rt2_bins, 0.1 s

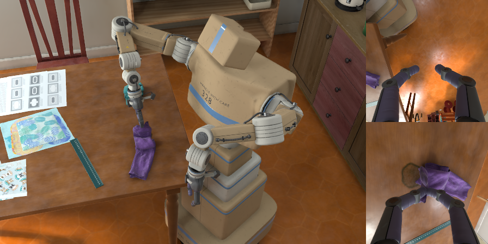R 310 -264 866, 9 31 -94, 43 84 32, 0, tips 0 -8 143, 0 6 143. L 449 204 936, 8 -3 -100, 49 87 1, 30, tips 0 24 146, 0 -23 147. Base. Camera 1100 829 2265, -48 -50 -72, -73 69 1

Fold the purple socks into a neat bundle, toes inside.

0 132 137 133 120 131 126 255 128 128 128 128 128 128 128 128 128 128 128 128 193 128 128 128 128 128 128 128 128 128
